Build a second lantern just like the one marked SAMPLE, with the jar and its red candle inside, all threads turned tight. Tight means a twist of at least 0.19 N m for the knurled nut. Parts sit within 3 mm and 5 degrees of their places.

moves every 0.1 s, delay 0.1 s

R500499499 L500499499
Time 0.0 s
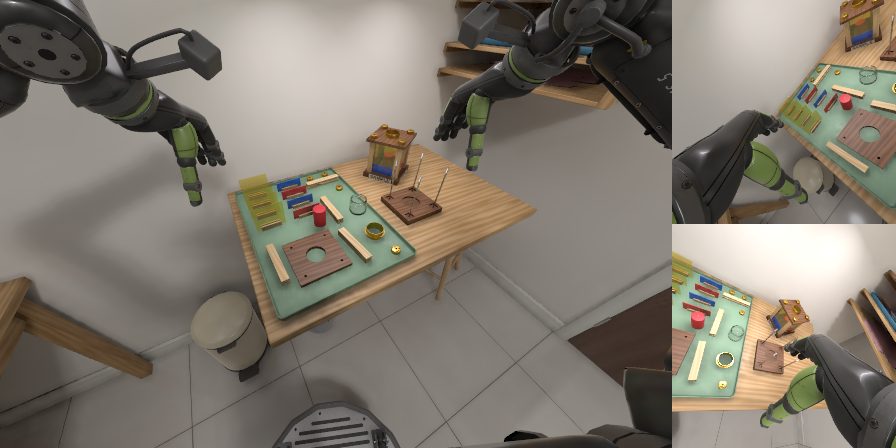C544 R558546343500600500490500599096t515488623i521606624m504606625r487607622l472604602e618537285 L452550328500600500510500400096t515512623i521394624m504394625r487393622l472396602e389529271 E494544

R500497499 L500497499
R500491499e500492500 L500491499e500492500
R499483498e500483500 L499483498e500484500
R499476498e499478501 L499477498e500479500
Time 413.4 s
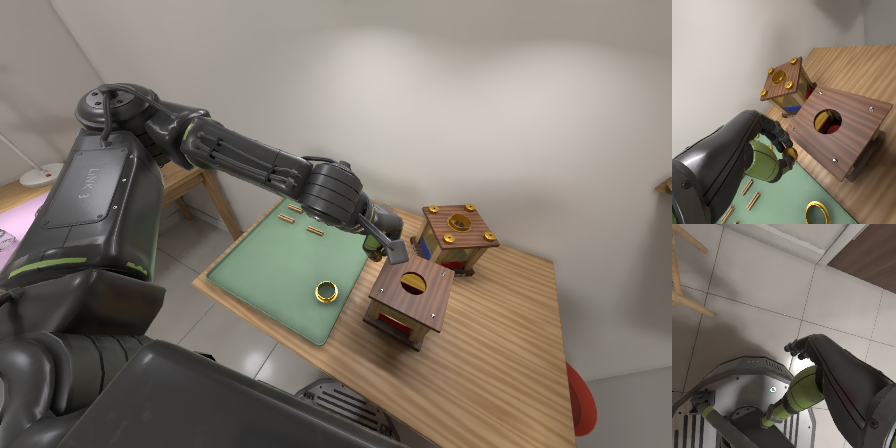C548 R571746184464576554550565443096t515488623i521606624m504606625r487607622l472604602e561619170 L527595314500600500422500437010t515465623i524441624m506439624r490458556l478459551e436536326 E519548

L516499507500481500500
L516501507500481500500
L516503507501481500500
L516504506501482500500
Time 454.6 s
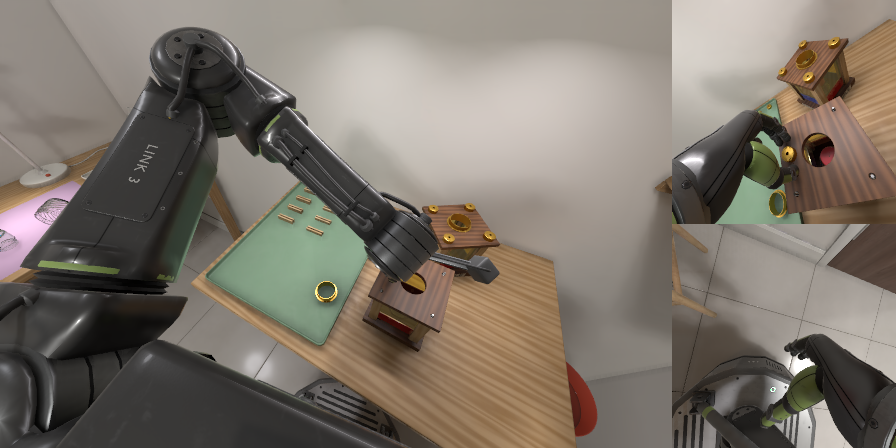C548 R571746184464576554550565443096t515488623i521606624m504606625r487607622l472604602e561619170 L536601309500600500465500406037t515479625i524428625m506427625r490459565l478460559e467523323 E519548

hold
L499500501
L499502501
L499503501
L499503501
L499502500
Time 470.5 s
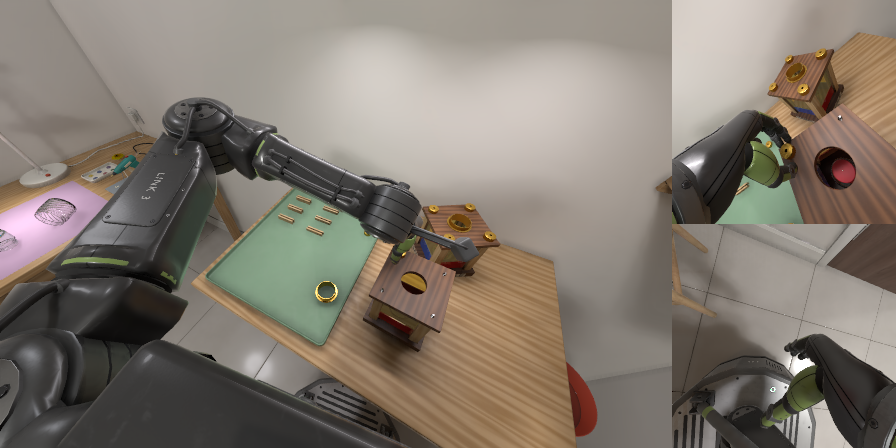C548 R571746184464576554550565443096t515488623i521606624m504606625r487607622l472604602e561619170 L540602318501600499451500413031t515476624i524430625m507430625r490460566l479461559e456542329 E519548

L499500500501489501500
L498500500500496501500
hold
L499499501
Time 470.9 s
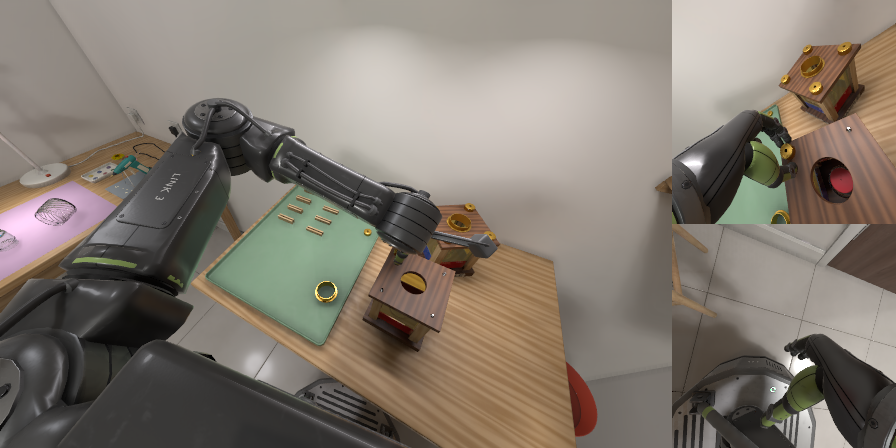C548 R571746184464576554550565443096t515488623i521606624m504606625r487607622l472604602e561619170 L540602318500600500465500406031t515476624i524430625m507430625r490460566l479461559e463542328 E519548

hold
hold
L501499501
L502500502t500496500i499504500m500504500
hold
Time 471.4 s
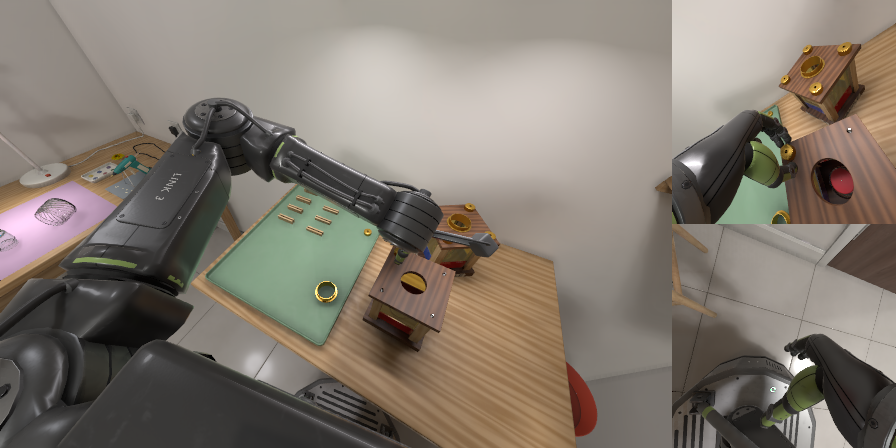C548 R571746184464576554550565443096t515488623i521606624m504606625r487607622l472604602e561619170 L541602319500600500465500406031t515476624i524430625m507430625r490460566l479461559e463542328 E519548

Li500504500m500504500
Lt500497500i500504500m500504500
Lt500497500m500504500
Lt500501500i500499500m499500500
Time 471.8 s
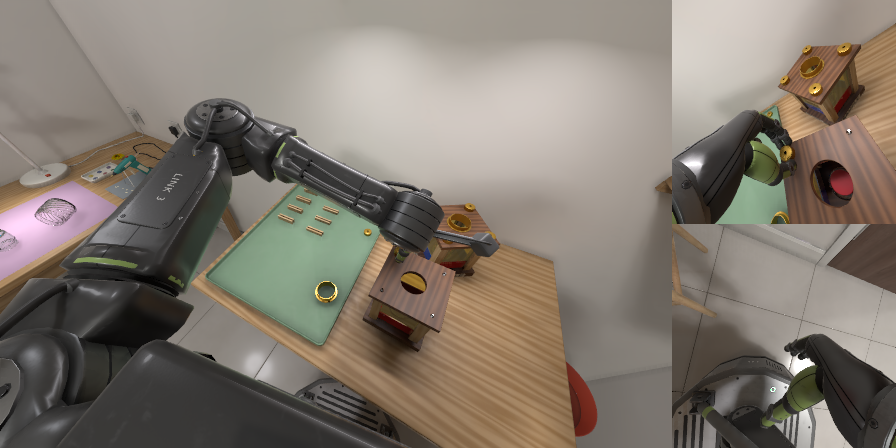C548 R571746184464576554550565443096t515488623i521606624m504606625r487607622l472604602e561619170 L541602319500600500465500406022t515472624i524436625m507435625r490460566l479461559e464542328 E519548

Lt501485496i499506498m499507497r500500499l500500499
Lt503471489i498514495m499513494r500500497l500500498
L499499501500502499500t504465484i498517493m499517492l501500497
L499499501500512499500t503469486i498515494m500515493r500500497
L498499501500524500500t502470487i498514495m500516493r500500497l501499497e477498501
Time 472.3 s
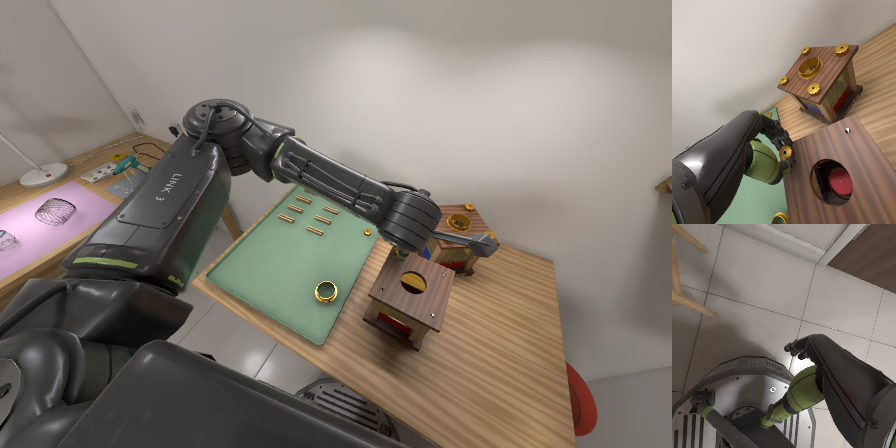C548 R571746184464576554550565443096t515488623i521606624m504606625r487607622l472604602e561619170 L541602319500600500462500408016t516468623i524439624m505436624r491460563l479461557e463542328 E519548

L498499501500536500500t501473489i497512496m500515494
L498499501500544500500t500476491i497511497m500513495r499500497l500500498
L498499501499545499500t500480493i498509498m500511496r499500497l500500498e464502498
L498499502499544499500t499485495i499507498m500509497l500500498e472496497
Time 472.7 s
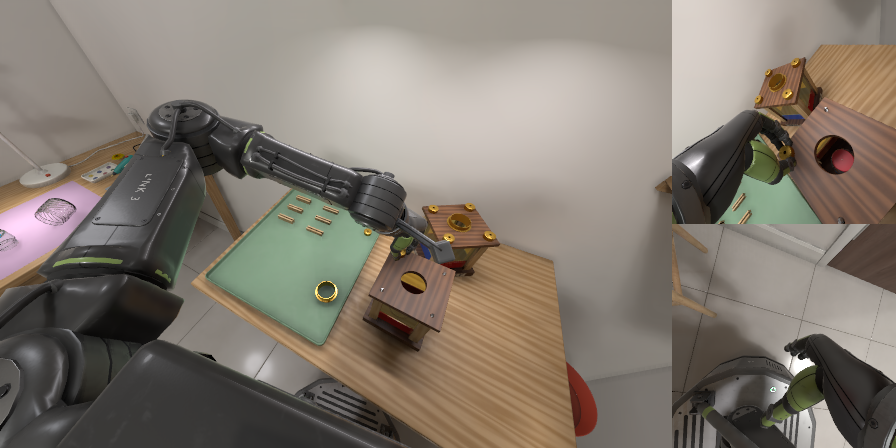C548 R571745184464576554550565443096t515488623i521606624m504606625r487607622l472604602e562619169 L541602319499600500419499442016t517468624i523438625m506436625r490460560l479460554e451542329 E519548

L498499501500540499500t498488496i499506498m500507497r500499497l500499498
L498499501500538499500t498491498i499504499m500506498
L499499502500536499500t498492498m500505498l500499499
L499499502500536499500t498490497m500508497r500499499l500499499e502522502
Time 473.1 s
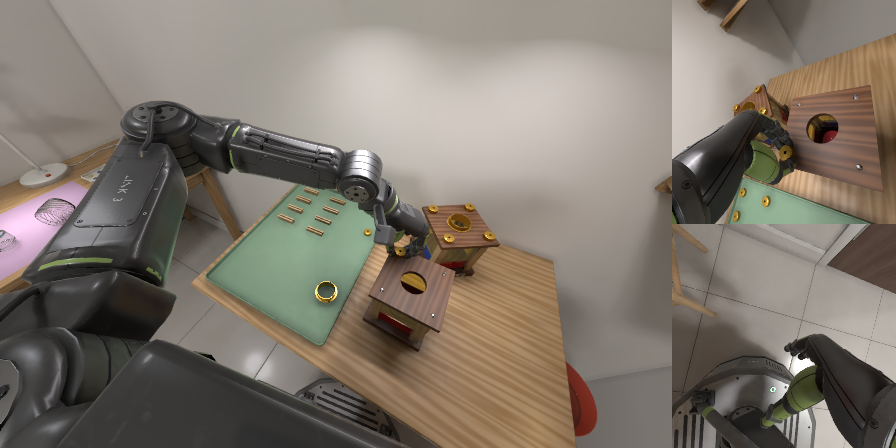C548 R571746184464576554550565443096t515488623i521606624m504606625r487607622l472604602e561619170 L540602319500600500400500497018t516469624i524438625m506436625r490459557l479460552e442542328 E519548

L499499501500537500500t499489496i499505498r500498499e508534503
L499499501499540500500t498489497
L499499502499544500500
L499499501500547500500t499486496i498507498m500509497
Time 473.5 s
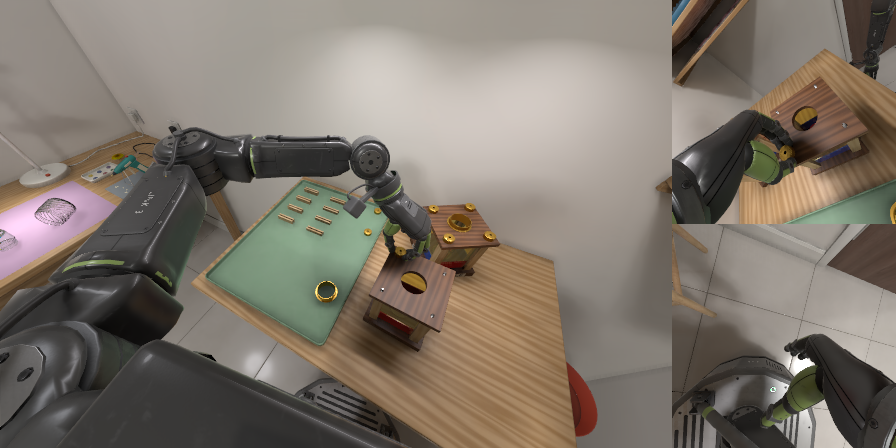C548 R571745184464576554550565443096t515488623i521606624m504606625r487607622l472604602e562619169 L540602319499600500415499552017t516469624i524438625m506436625r490457556l478459551e446554329 E519548

L499499501500548499500t499484495i498508498m500510496e540507500
L500499501499548500500
L500499500500548500500t499485495i499507498e547495496
L500499500500542500500t499492498i499504499m500505498
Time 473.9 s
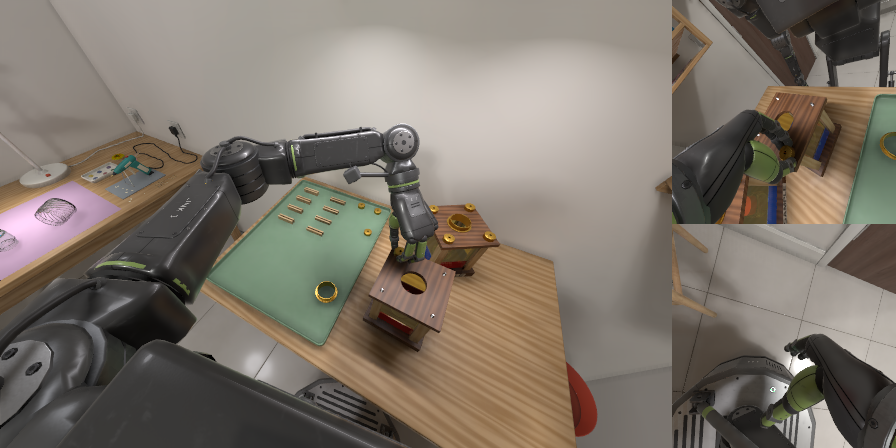C548 R571746184464576554550565443096t515488623i521606624m504606625r487607622l472604602e561619169 L540602319500600500470500595017t516469624i523438625m506436625r490457556l478459551e462558329 E519548

L500499499500529500500t500499500i500500499m500501500
L499499499500516501500t500502500i500498500m500498500
Lt500503500i500496500m500495500
L499499500501496500500t499504499i500495500m500495500e497496501
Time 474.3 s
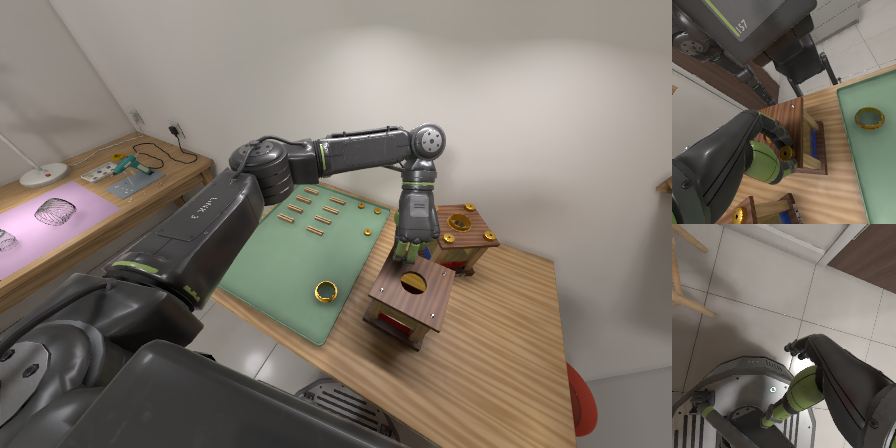C548 R571745184464576554550565443096t515488623i521606624m504606625r487607622l472604602e561619169 L540602319500600500507501600021t516472624i524437625m506435625r490457556l478459551e474557327 E519548

L500499500501483500500i500496500e485497504
L499499500500470500500i500497500
L498500500500460500500t499501500r500502503l501502503
L498499500500454500500t499501501i500498501r500502506l500502505e455498505
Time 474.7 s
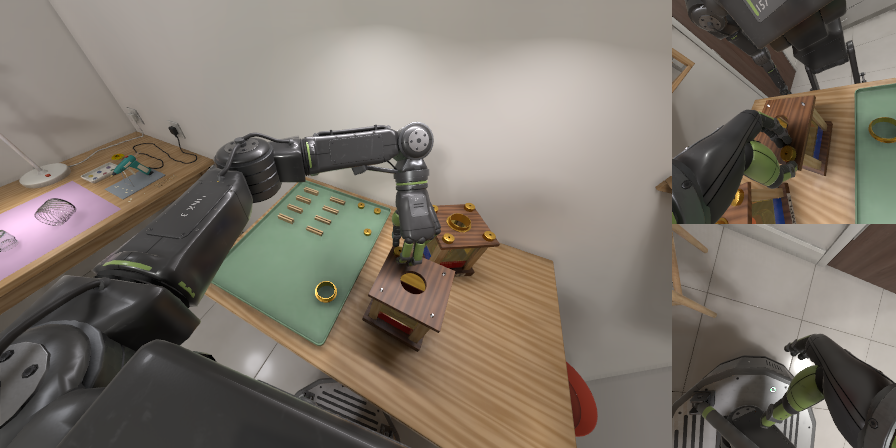C548 R571745184464576554550565443096t515488623i521606624m504606625r487607622l472604602e561619169 L540602319500600500475500597029t516475624i524432625m506430625r490457556l478459551e468556328 E519548

L498499500500453500500r500501504l500501504
L499499500500452500500i500499500r500500502l500500502
L500499499500453499500r500500502l500500502e464484498
L500499499500456499500e472473497
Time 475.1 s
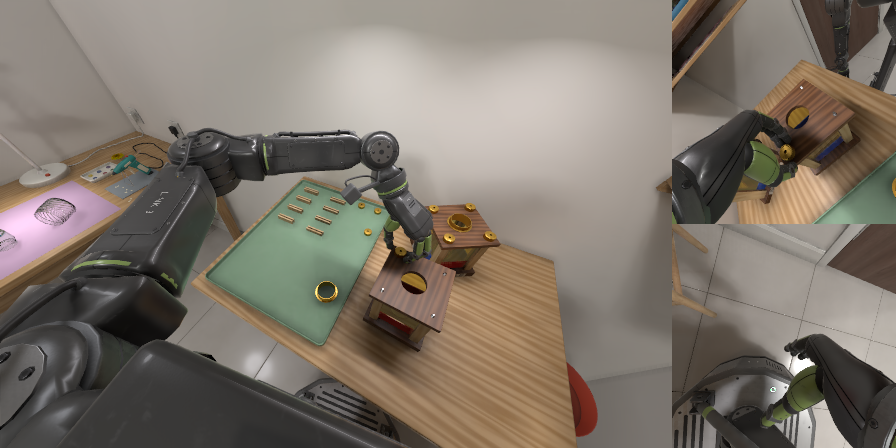C548 R571745184464576554550565443096t515488623i521606624m504606625r487607622l472604602e562619169 L540602319499600500418499557030t515476625i524430625m506430625r490459561l478460555e451554329 E519548

L500499499500461499500r500500502
L500499499500464499500r500500502l501500502
L500499500500466500500r500500502
L500499500500466500500r500500502e500496500
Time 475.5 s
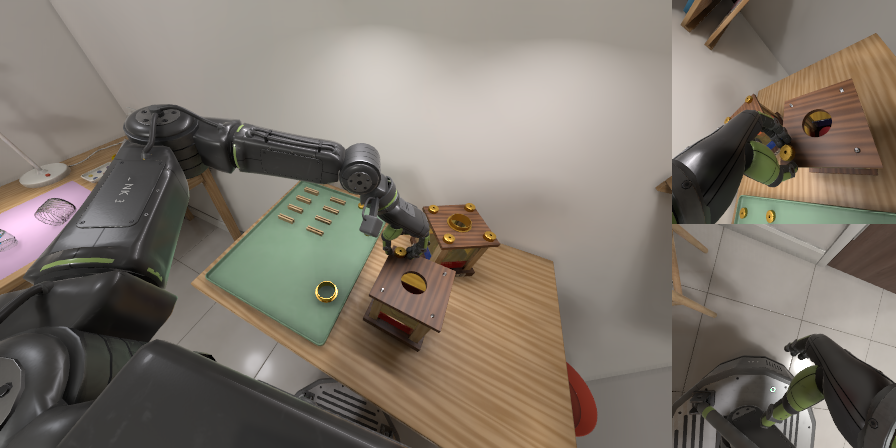C548 R571745184464576554550565443096t515488623i521606624m504606625r487607622l472604602e562619169 L540602319500600500400500503031t515476625i524430625m506430625r490459564l478461558e442544328 E519548

L500500499500465500500r500500502l500500501e504516503
L500500500500461500500l500500501e511518504
L501499501500457500500r500501501
L502499501500454500500
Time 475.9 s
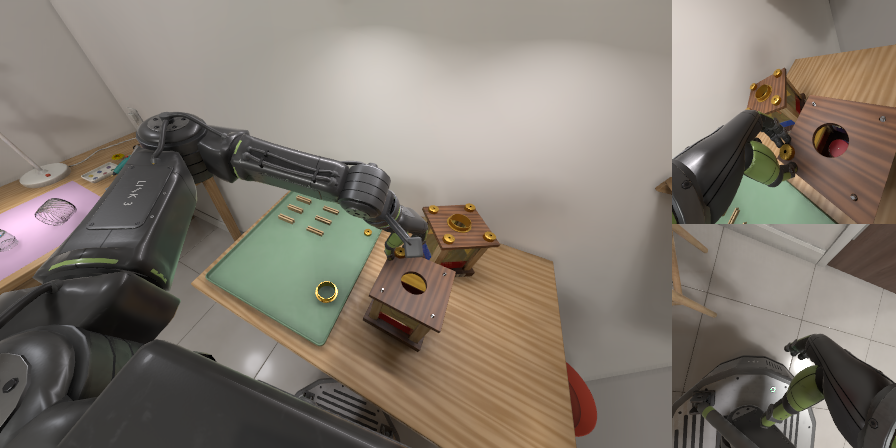C548 R571746184464576554550565443096t515488623i521606624m504606625r487607622l472604602e561619170 L540602319500600500414500450031t515476625i524430625m506430625r490459566l479461559e445546329 E519548

L502499501500453501500t500498500m500501500
L501499501501461501500t500494500i500504500m500505500e539496499
L500499500501474501500
L499500500500486501500t500495500i500504500m500505500
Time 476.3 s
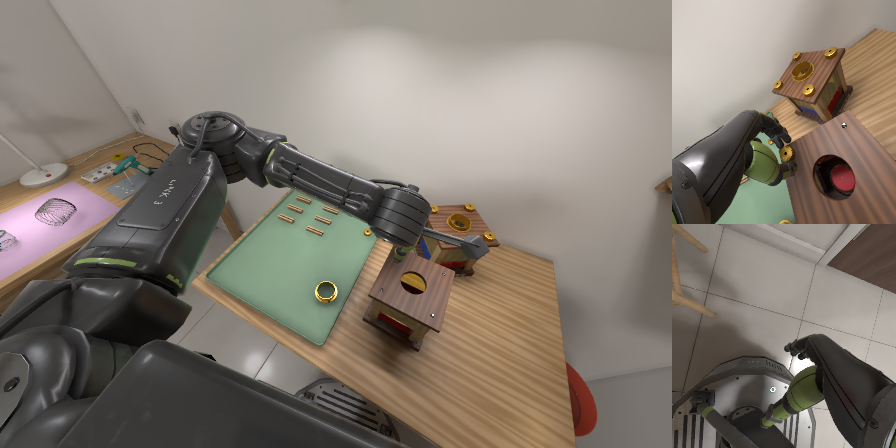C548 R571746184464576554550565443096t515488623i521606624m504606625r487607622l472604602e561619170 L541602319501600500458500409025t515473625i524432625m506433625r490460566l479461559e459546329 E519548

Lt500500499i500504500m500503500
Lt501491497i500503499m500504498r500500499
Lt502478492i499508497m499510495r500500497l500500498
L499500500500508500500t504468487i498512495m499515493l501500497
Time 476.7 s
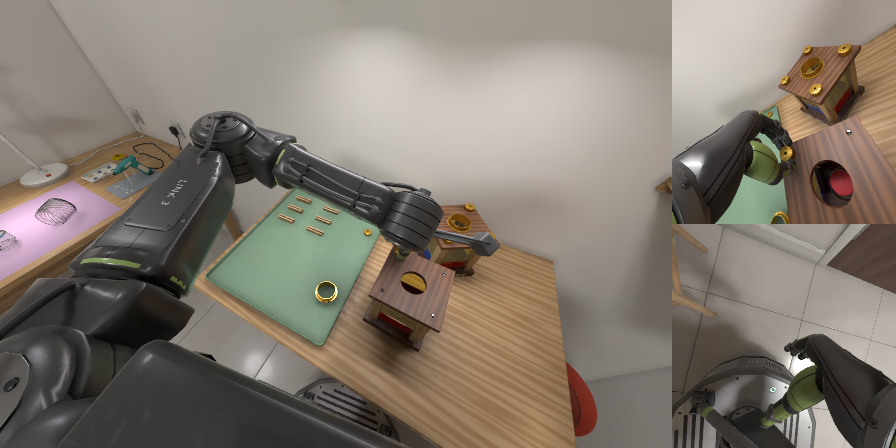C548 R571746184464576554550565443096t515488623i521606624m504606625r487607622l472604602e561619170 L541602319500600500465500406019t515470624i524437625m506435625r490460566l479461559e463546329 E519548

L499499501500519500500i498512496r500500497
L498499501500531500500t503469487i498512496m500516493r500500497l501499497e469499501
L498499501500542499500t501470487m500515493r500500497
L498499501499547499500t499473489m500514494r500500497l500500498
